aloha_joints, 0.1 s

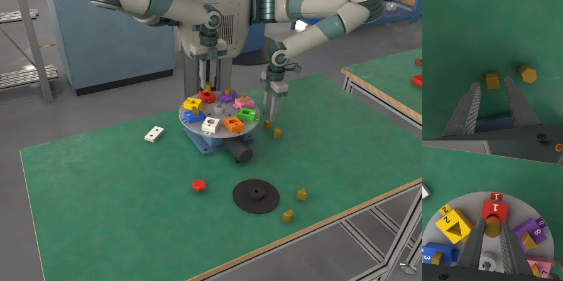R joints 119 22 -105 136 -73 70 88, 375 -59 994, 0 -1 -100, -33 94 -1, 25. L joints 113 37 -126 133 -91 62 15, 441 179 881, 0 -1 -100, 97 25 0, 40. Torso joints 659. Base. Camera 1648 -222 1717, -78 11 -61, 13 99 2
[1.977, 0.649, -2.193, 2.326, -1.580, 1.084, 0.264, 0.32, 2.076, 0.389, -1.830, 2.368, -1.271, 1.216, 1.530, 0.20, 0.659, 0.000, 0.000, 0.000]

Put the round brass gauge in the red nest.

[1.977, 0.650, -2.193, 2.327, -1.581, 1.083, 0.265, 0.32, 2.066, 0.380, -1.849, 2.376, -1.298, 1.197, 1.546, 0.00, 0.659, 0.000, 0.000, 0.000]
